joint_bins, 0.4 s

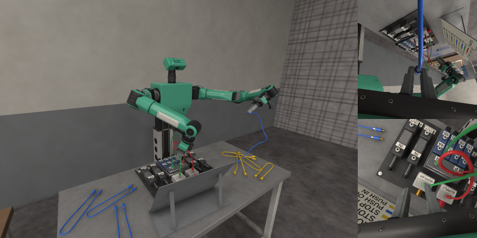R joints 100 33 -119 71 -65 96 -6, 632 -301 230, -44 -11 -89, -57 80 18, 28. L joints 85 42 -66 64 -52 100 -99, 676 256 427, -25 -71 -65, 80 -54 28, 13. Torso joints 788. Base. Camera 1347 -788 706, -79 53 -29, 56 83 1

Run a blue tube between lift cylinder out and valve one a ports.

128 128 128 128 128 128 128 66 141 128 130 142 135 123 157 0 129 128 128 128
